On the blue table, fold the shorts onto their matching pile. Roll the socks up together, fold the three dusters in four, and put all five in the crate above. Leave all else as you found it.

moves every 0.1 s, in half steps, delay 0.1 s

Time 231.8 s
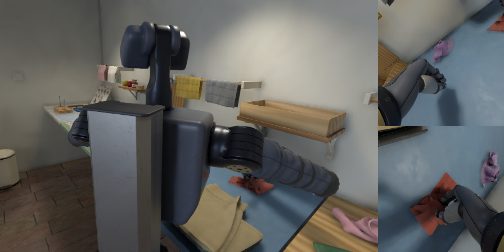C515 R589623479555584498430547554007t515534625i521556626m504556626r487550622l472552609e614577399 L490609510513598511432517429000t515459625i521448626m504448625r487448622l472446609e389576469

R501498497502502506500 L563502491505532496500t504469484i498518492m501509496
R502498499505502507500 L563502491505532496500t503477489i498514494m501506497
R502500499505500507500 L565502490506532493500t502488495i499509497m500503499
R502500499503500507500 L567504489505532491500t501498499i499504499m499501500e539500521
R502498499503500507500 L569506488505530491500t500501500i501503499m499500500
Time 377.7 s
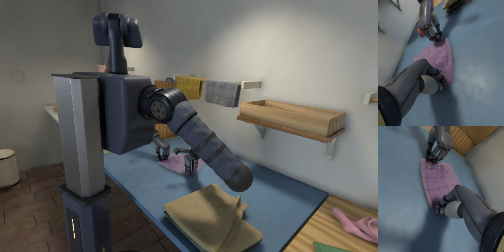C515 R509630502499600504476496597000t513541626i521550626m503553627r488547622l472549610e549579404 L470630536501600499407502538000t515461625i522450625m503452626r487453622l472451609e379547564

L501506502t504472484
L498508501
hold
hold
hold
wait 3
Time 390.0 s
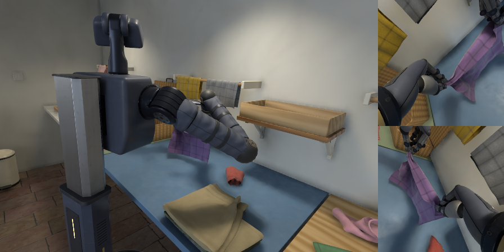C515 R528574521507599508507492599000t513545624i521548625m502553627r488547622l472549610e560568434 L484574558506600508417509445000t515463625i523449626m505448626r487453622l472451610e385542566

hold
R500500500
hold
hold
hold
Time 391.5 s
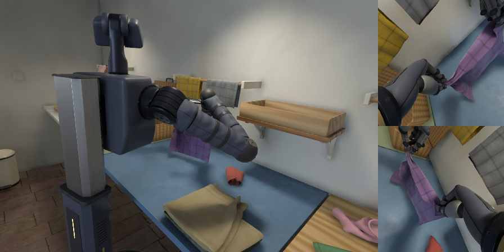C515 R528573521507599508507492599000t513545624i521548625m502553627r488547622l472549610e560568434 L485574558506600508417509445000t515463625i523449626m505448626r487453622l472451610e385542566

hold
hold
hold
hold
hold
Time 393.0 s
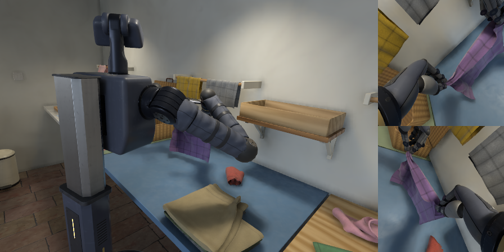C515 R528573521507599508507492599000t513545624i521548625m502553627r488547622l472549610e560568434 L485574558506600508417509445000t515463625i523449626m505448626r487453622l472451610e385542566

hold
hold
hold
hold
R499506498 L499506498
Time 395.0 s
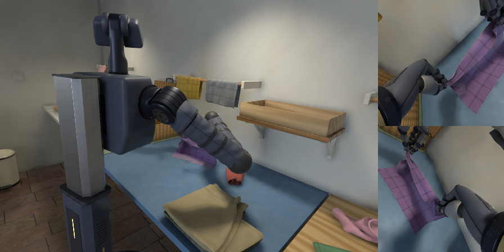C515 R540601535513598516506483598000t513545624i521548625m502553627r488547622l472549610e554577429 L496601572514598516419520446000t515462625i523448626m505447626r487453622l472451610e389556562

R523534529505500496500 L523536529505500496500
R525534529505500496500 L523534529505500496500
R525532529 L525532529
R525530529504500498500 L526530530504500498500
R524526527503500497500 L524526527
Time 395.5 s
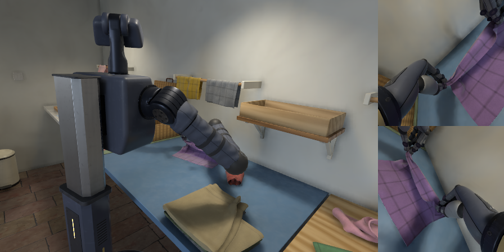C515 R547610544516597519505480598000t513545624i521548625m502553627r488547622l472549610e552580433 L503611581516597519419524446000t515462625i523448626m505447626r487453622l472451610e395561560

R521522524 L521522524503500497500
R516518522502500499500 L516518522
R513514516504500498500 L511514517
R509510511 L509510511502500499500
R508508508 L508506508
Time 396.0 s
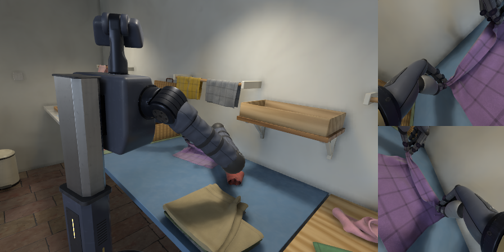C515 R551615549517596521504478597000t513545624i521548625m502553627r488547622l472549610e551581436 L507616586517596521419526447000t515462625i523448626m505447626r487453622l472451610e399563559

hold
L501500502
hold
hold
hold
R500500500
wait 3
R499496498498498501500 L497494493498498501500e497492503
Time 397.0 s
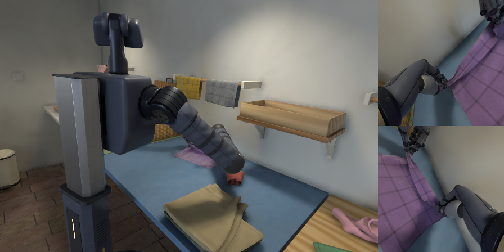C515 R552615550517596521505478597000t513545624i521548625m502553627r488547622l472549610e550581437 L508616587518596521419526447000t515462625i523448626m505447626r487453622l472451610e400563559

R500492496497496503500 L495490487496494502500e500490504
R501488491493492505500 L490486482495492504500
R498486486490488506500 L487484473492490508500
R493490477489490509500 L483486466490490508500
R488496470489494509500 L480492463489492509500
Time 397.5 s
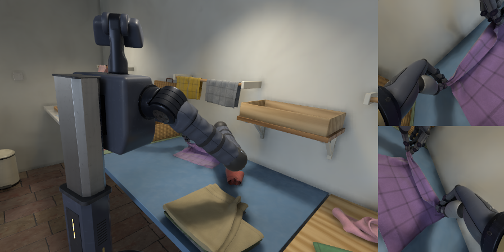C515 R552613547512598516499484599000t513545624i521548625m502553627r488547622l472549610e554577436 L505613581513598517422520441000t515462625i523448626m505447626r487453622l472451610e399561560

R481504465488498507500 L478502464488496507500
R477510462490500506500 L480510467488498507500
R476514463490500508500 L478516468489500509500
R476516464492500506500 L480516467490500508500
R478520464492500506500 L480520467492500506500
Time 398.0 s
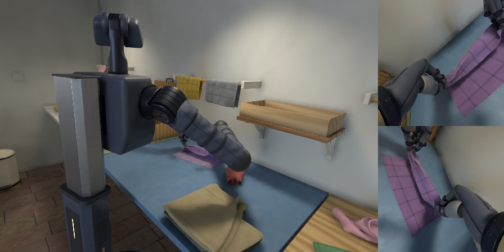C515 R546615537505600507498494600000t513546624i521548625m502553627r488547622l472549610e555577430 L499615572505600507423508437000t515462625i523449626m505447626r487453622l472451610e397562560

R479522465492500506500 L480524467492500506500
R482528473493500505500 L483532475493500505500e493506499
R485536480495500504500 L488536481495500504500
R494536490 L494534492
R499532498 L500530500
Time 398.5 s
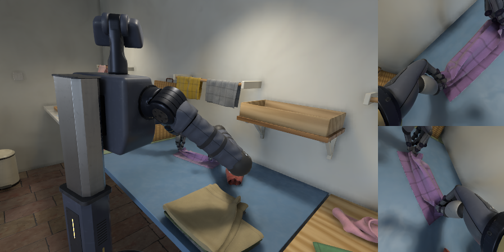C515 R541623529500600501498499600000t513546624i521548625m502553627r488547622l472549610e554579426 L495623564500600501423501436000t515463625i523449626m505447626r487453622l472451610e395565558

R501524502 L502524504i496520491
R501516502501500497500 L502516504501500497500
hold
R500502500
Li496520490m500513494
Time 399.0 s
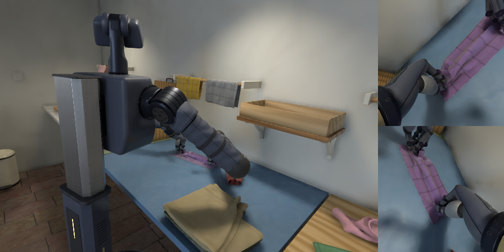C515 R541628530501600501498499600000t513546624i521548625m502553627r488547622l472549610e553580426 L495628565501600501423502436000t515463625i522449626m505448626r487453622l472451610e395567557

hold
hold
L500500500t504462481
hold
hold
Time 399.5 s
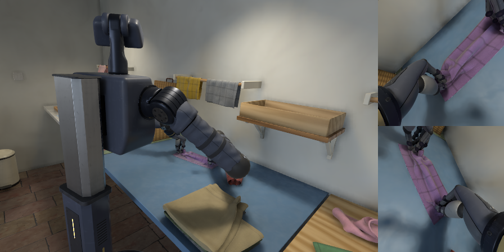C515 R541628530501600501498499600000t513546624i521548625m502553627r488547622l472549610e553580426 L495628565501600501423502436000t515463625i522450625m509447627r487453622l472451610e395567557

R500502500501502502500 L499502498502498499500
R499506498503504503500 L498506496502492499500
R500508496505504502500 L498508496501490497500
R500506496504504500500 L498506496503490497500
R499504498
R500502500 L499502498
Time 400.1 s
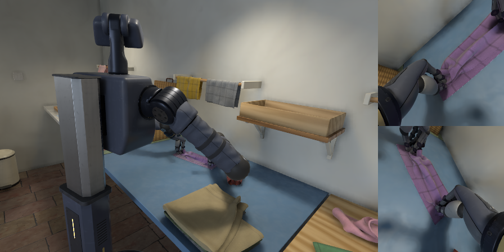C515 R541629529500600504501496600000t512546624i521548625m502553627r488547622l472549610e552581424 L495629564503600503428505431000t515463625i522450625m509447627r487453622l472451610e396570556

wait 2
Rt506532483 Li497519491
Rt505523488i499490495m502493495r499505501l499504501 Lt503471487i497512495m495508495r499495501l499495500
Rt503499497i500510501m501508499r499513501l498516501 Lt501494496i499494500m496495498r499484501l497485501
Rt503482500i501520501m501516499r499523501l500525500 Lt500515499i501479500m497483499r499472502l499475500
Rt503476502i501522501m502520500r499524501 Lt501522500i502478500m499481499r500481500l501480500
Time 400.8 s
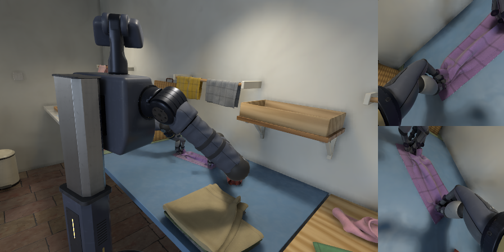C515 R541629529500600504501496600000t513546623i521553625m503558626r487555622l470558611e552581424 L495629564503600503428505431001t514461624i520446626m505444625r486443623l470442610e396570556

Rt502473502i500517500m501516499r501515499l501511499 Lt501523501i501483500m499485500r502491498l502488499
Rt500485500i499511499m501508499r501508499l501507499 Lt500511500i500490499m499491500r501495498l502493499
Ri499505499m500502499r501503499 Lt500502500i500496500
Li500498500
hold
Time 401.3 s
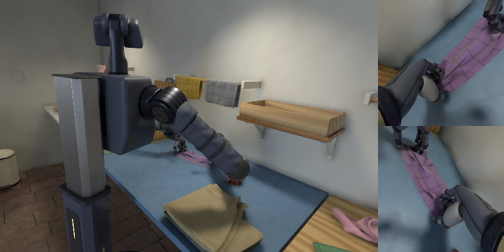C515 R541629529500600504501496600042t515519624i521575625m504576625r487575622l472577609e552581424 L495629564503600503428505431043t515483624i521424626m504425625r487425622l472423609e396570556

hold
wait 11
R500486500e508488499 L500486500
R499470498 L500470500
R498460501500494500500 L494456500501504497500
R493458505500486500500 L486450502503510497500
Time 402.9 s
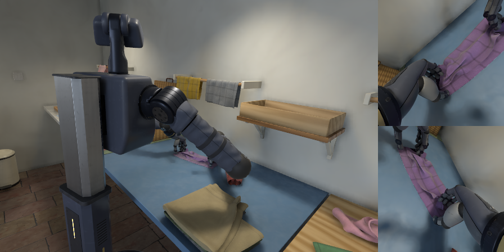C515 R541625529500600504501496600042t515518624i521575625m504576625r487576622l472578609e554578424 L495625564503600504427505431043t515482625i521425626m504425625r487424622l472422609e394567557

R489462511500478500500 L473448509505516496500
R485470515498474501500 L463450511504518494500
R484476518498474501500 L458454513504518494500e438462513
R482478519500474500500 L459458515504516494500e441460510
R486484514500480500500 L466468512502512495500
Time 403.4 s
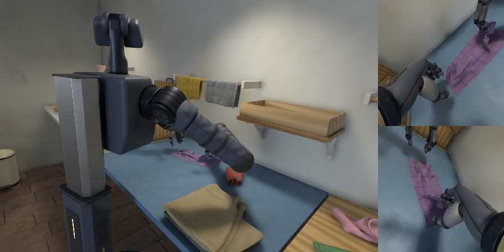C515 R537617533499600504479496598042t515518624i521575625m504576625r487576622l472578609e557574430 L486611567509599507418512443043t515482625i521425626m504425625r487424622l472422609e380558560

R491490510500488500500 L477478507501508497500
R495496504501494502500 L488488503
L496496502
R502500499500500500500
hold
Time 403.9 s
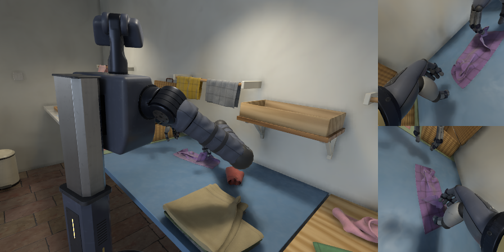C515 R535615534498600504471496596042t515518624i521575625m504576625r487576622l472578609e557574432 L482607568511599508416514448043t515482625i521425626m504425625r487424622l472422609e375556560

hold
R502502495 L504504498500498500500t500494500i500505500m500504500r500504500l500504500
R504506490498502501500 L508510499498496501500i500506500m500505500r500505500l500505500
R507512482497504499500 L513518499497494503500t500494500i500506500m500505500r500505500l500505500
R509516475497504499500 L516522497498490505500t500496500i500504500m500505500r500505500l500505500
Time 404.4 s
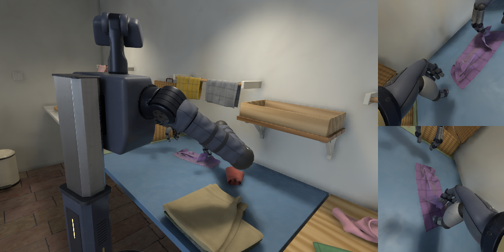C515 R536616533499600503472497596042t515518624i521575625m504576625r487576622l472578609e557574431 L483609568511599507417513446033t515477625i521429626m504428625r487428622l472426609e376557560

R510518472497504499500 L519524494497488503500t500496499i500503499m500501500l500503500
R513518473497504499500 L518524497497488503500t501490497i500506498m500502499
R511522474497506499500 L516526497497488503500t500498500i500502500m500501500
R511524476497506499500 L516526496497488503500t500495499i500503500m500502500
R510528478498506501500 L515526494497488503500t500493498i500504499m500503499
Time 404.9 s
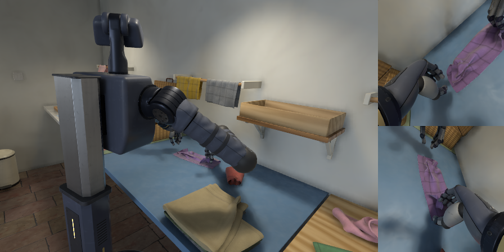C515 R540622525500600500477500597042t515518624i521575625m504576625r487576622l472578609e557573423 L488617567506600504424507436022t515470624i521435625m504432625r487432622l472430609e386563559

R510528478498506501500 L516526496497488503500t500504501i500498500m500501500
R511526480 L513526495497488503500
R510522483 L512524493499490503500m500499501
R506518489 L509520496501492502500
R503510492 L506514498500494500500
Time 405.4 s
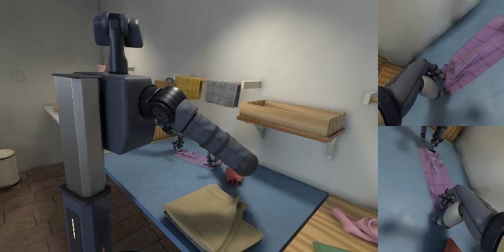C515 R542628520500600500479500598042t515518624i521575625m504576625r487576622l472578609e557573418 L492623566503600503430504428026t515474624i521433625m504433625r487432622l472430609e393567557

hold
R499502498
hold
R500500500
hold
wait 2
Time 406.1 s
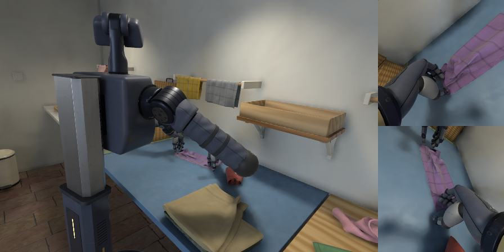C515 R543629519500600499479500598042t515518624i521575625m504576625r487576622l472578609e557573418 L492624566503600503432504427026t515474625i521433625m504433625r487432622l472430609e393568557

L502506499
L503514497499500503500
L503518497e506502500
L504520498500502500500e504502500
L504518498
L501514497
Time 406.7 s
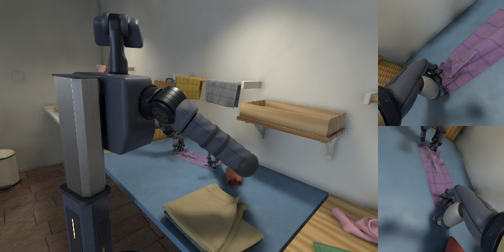C515 R543629519500600499479500598042t515518624i521575625m504576625r487576622l472578609e557574418 L493628565502600503431503428026t515474625i521433625m504433625r487432622l472430609e395569556

L501508497
hold
hold
hold
Lt500494500i500504500m500505500r500505500l500505500
hold
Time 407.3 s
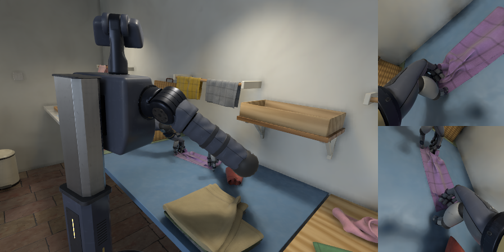C515 R543629519500600499479500598042t515518624i521575625m504576625r487576622l472578609e557574418 L493630565502600502431503428026t515474625i521433625m504433625r487432622l472430609e395570556

Lt500494500m500505500r500505500l500505500
Lt500495500i500504500m500505500r500505500l500505500
Lt500495500i500504500m500505500r500505500l500505500
Lt500495500i500504500m500505500r500505500l500505500
Lt499495500i500504500m500505500r500505500l500505500
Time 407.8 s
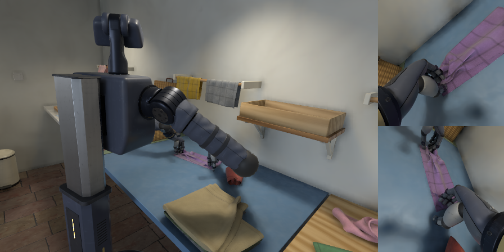C515 R543629519500600499479500598042t515518624i521575625m504576625r487576622l472578609e557574418 L493630565502600502431503428010t516465625i521440625m504441625r487441622l472439609e395570556

Lt499495500i500504500m500505500r500505500l500505500
Lt500495500i500504500m500505500r500505500l501505500
Lt500494500i500505500m500506500r500506500l501506500
Lt500493499i500505500m500506499r500506500l500505500
Li500506500m500507499r500505500l500505500
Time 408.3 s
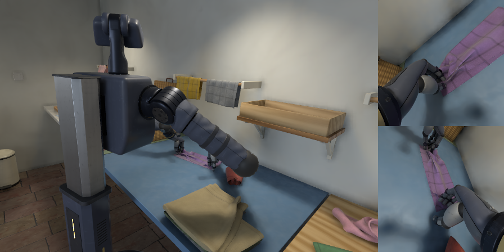C515 R543629519500600499479500598042t515518624i521575625m504576625r487576622l472578609e557574418 L493630565502600502431503428001t515461626i521444626m504447627r487449622l472446609e395570556

Lt500497499i500507499l500504500
L498500501i500509498m501503499
Lt501487496i499508497m501506497
Lt503473490i498513495m501509495
Lt504461482i497518491m501513493
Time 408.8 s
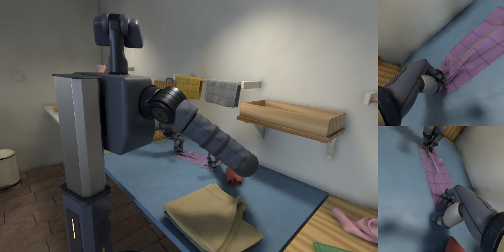C515 R543629519500600499479500598042t515518624i521575625m504576625r487576622l472578609e557574418 L493630565502600502431503428000t514462626i522448626m504448627r487453622l472451609e395570556

Lt505460480i497520490
hold
Lt505464482
hold
hold
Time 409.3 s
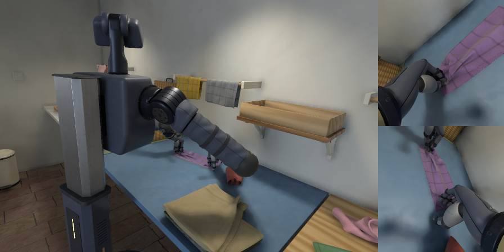C515 R543629519500600499479500598042t515518624i521575625m504576625r487576622l472578609e557574418 L493630565502600502431503428000t513453624i524446626m502453625r487453622l472451609e395570556

hold
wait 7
L499498498
L497494497
L492490497
L490488496
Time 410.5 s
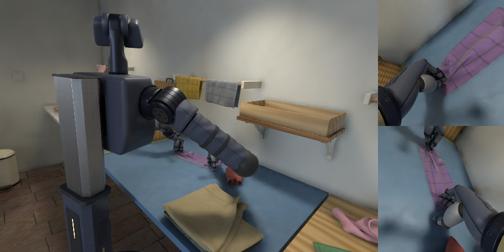C515 R543629519500600499479500598042t515518624i521575625m504576625r487576622l472578609e557574418 L492628564502600502431503428000t513452623i524446626m502453625r487453622l472451609e394569556

L487492495
L486496493500498500500
L485500491498496501500
L485502491
L487504490500498500500
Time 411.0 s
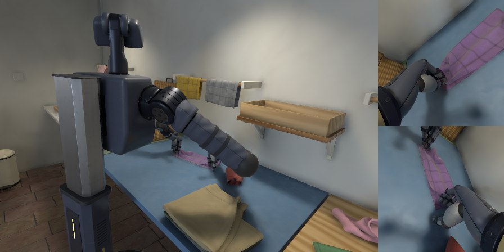C515 R543629519500600499479500598042t515518624i521575625m504576625r487576622l472578609e557574418 L488627562502600502432503427000t513452623i524446626m502452625r487453622l472451609e391569556

L487504490
L489504494501498502500
L494502496
hold
L499500498
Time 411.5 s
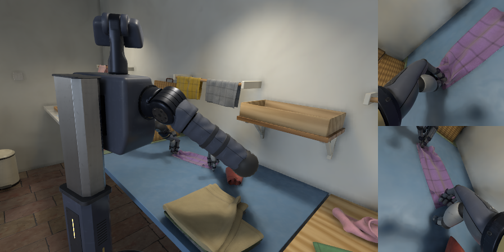C515 R543629519500600499479500598042t515518624i521575625m504576625r487576622l472578609e557574418 L486628561501600502433503426000t513452623i524446626m502452625r487453622l472451609e389570556

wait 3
Lt506475487i495518492m503506496r500498500l500498500
L497500499t504494496i497506497m502496499r500490501l498491501
L497500497t502518501i497491499m500485500r500485500l498479501
L497502497t501523501i494488499m500485500r500484500l500479500
L497502497t503528502i496484499r501490499
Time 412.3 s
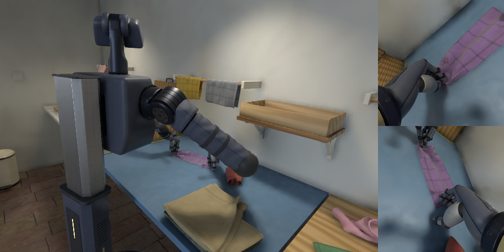C515 R543629519500600499479500598042t515518624i521575625m504576625r487576622l472578609e557574418 L486628560501600503433503426000t513456622i524443626m503444625r487442622l470438611e389570555

L496502495t501517501m501490500r500491500
Lt500506501i499494501
L497500497m500496500
Lt500498500
Li500501500
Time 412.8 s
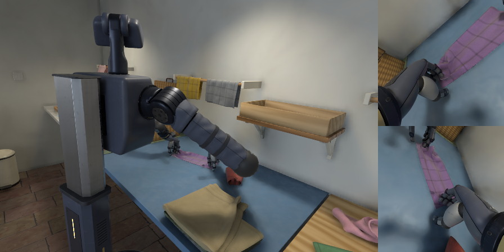C515 R543629519500600499479500598042t515518624i521575625m504576625r487576622l472578609e557574418 L485629560501600503433503426032t515477625i521430626m504431625r487430622l472428610e388571555

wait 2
R500498496 L500494500
R501496491 L498488501
R502494490 L498482501
R501492491 L498478501
R501488491 L498478501e499486507
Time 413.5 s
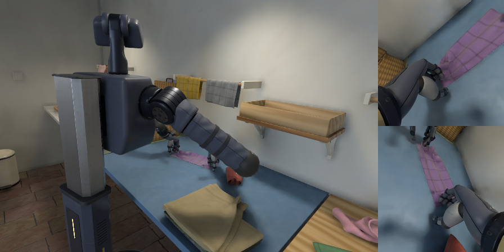C515 R543628518500600500479500598042t515518624i521575625m504576625r487576622l472578609e557572416 L484626560501600502433503426030t515476624i521431626m504431625r487430622l472428610e388569556

R501484493 L497478499e497486508
R500484496 L497482499e498490505
R499488498 L500486500
hold
R500498500 L500498500
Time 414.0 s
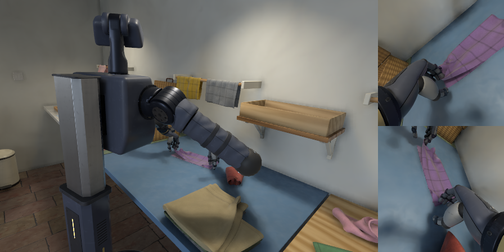C515 R543625516500600500479500598042t515518624i521575625m504576625r487576622l472578609e558571415 L484621560501600503433503426030t515476624i521431626m504431625r487430622l472428610e387567557

hold
hold
R495496504502496499500t500495500i500505500m500505500r500505500l500505500 L498502501
R489490511502492499500
R483484520500486500500m500504500 L497504499
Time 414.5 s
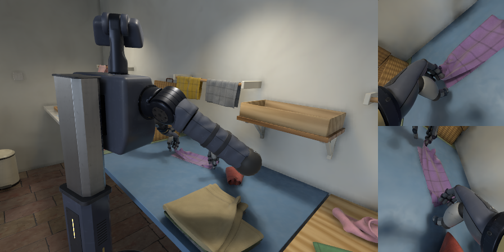C515 R542624518500600500476500597049t515515624i521579625m504579625r487579622l472582609e558571416 L484621560501600502433503426030t515476624i521431626m504431625r487430622l472428610e387567557

R479482528502480499500 L496506500
R474480537503474501500 L496508500497500499500
R468482542503472501500 L496508500
R465486545502472499500 L494508500
R465492545500472500500 L494508500
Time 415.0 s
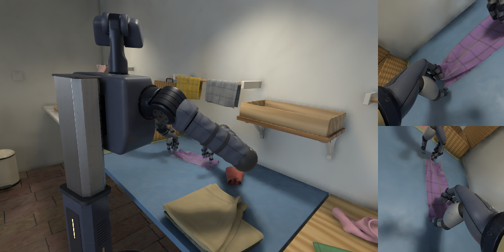C515 R534619528500600502454498589052t515514624i521580625m504580625r487580622l472583609e558573428 L483623560502600501433502426030t515476624i521431626m504431625r487430622l472428610e386568557

R465496547500472500500 L496508500
R466500549500472500500 L496508500499500503500
R465508547500470500500 L496508500
R465512547500472500500 L497506499
R467518544500474500500 L496508500
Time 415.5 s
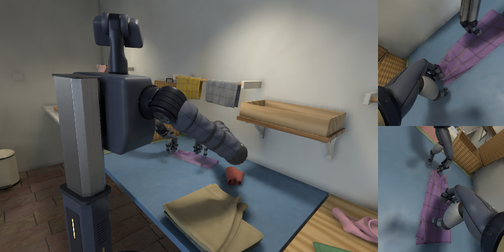C515 R525620541499600501431499573052t515514624i521580625m504580625r487580622l472583609e553575447 L482625559501600501433501426030t515476624i521431626m504431625r487430622l472428610e385568556

R471522540500476500500 L496508500
R475528532500480500500 L496508500498500501500
R479528526500486500500 L496506500
R486524519500490500500 L497504499
R492516512502494499500 L497504499
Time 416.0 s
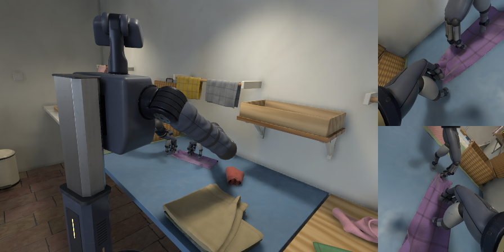C515 R518627549499600501420499560052t515514624i521580625m504580625r487580622l472583609e546577459 L480627559500600500433500426030t515476624i521431626m504431625r487430622l472428610e384569556

R496508506
hold
R500500500500500500500
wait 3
R500502500
R500506500
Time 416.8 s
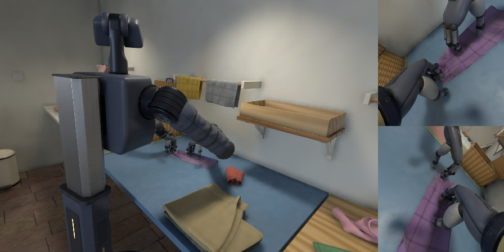C515 R518628550499600501419498559052t515514624i521580625m504580625r487580622l472583609e545577460 L480628559500600500433500426030t515476624i521431626m504431625r487430622l472428610e384569556

R499508498
R499508498
R500508500
R500508500
R500508500
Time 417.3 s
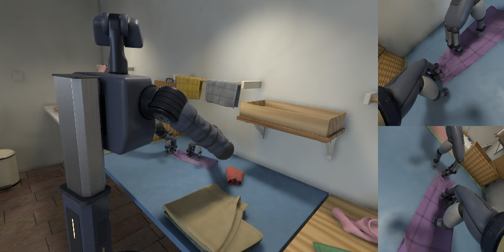C515 R518630550499600501419498559052t515513624i521580625m504580625r487580622l472583609e544578460 L480628559500600500433500426030t515476624i521431626m504431625r487430622l472428610e384569556

R500508500
R500510500
Rt499500501
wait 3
Li501500499
L501500502
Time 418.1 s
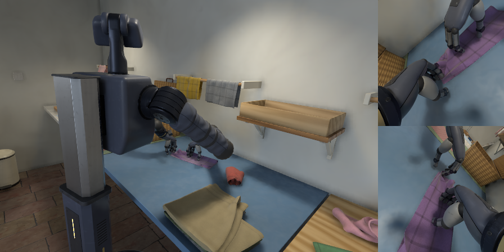C515 R518630550500600501419499559052t516513625i521580625m504580625r487580622l472583609e544578460 L480628559500600500433500426030t515476624i521431626m504431625r487430622l472428610e384569556

L495500504
L490500508
Rt498500500 L488500512i499500501
L484500513
L484498513
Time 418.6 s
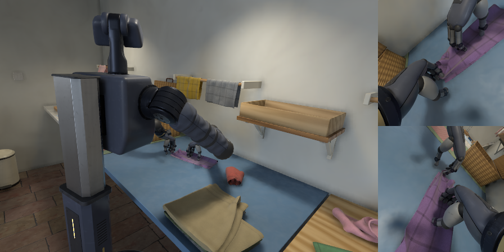C515 R518630550500600501419499559052t515514625i521580625m504580625r487580622l472583609e544578460 L477627561501600500433500426031t515476624i522428626m504431625r487430622l472428610e381568556

Rt498500500 L484494513i499503500
L482492514i499504499
L482490514
Rt499496500 L482490514i498506498
Rt499495500 L486492512e487484505
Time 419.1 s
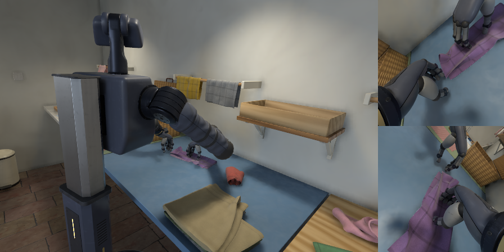C515 R517630551500600501419499559049t514517624i521581625m504581625r487580622l472583609e544578460 L473625564500600500433500426030t515476624i521431625m504431625r487430622l472428610e376566556

Rt499494500 L494494507i500501500
L497496503i501498501
Rt500494500 L500498500
hold
Rt500494500
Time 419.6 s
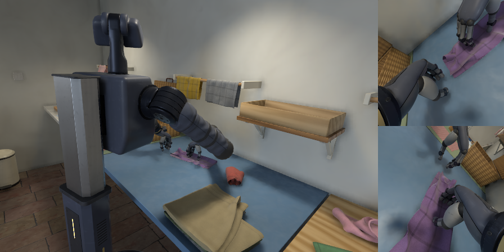C515 R517630551500600501419499559051t514514624i521580625m504580625r487580622l472583609e544578460 L472624565500600500433500426030t515476624i521431626m504431625r487430622l472428610e375564557

Rt500494501
hold
Rt501495501
R503510497
hold
L503502501
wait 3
Rt502495500 L511500500t500496500i500506500m500505500r500506500l501505500
L523498499500502500500
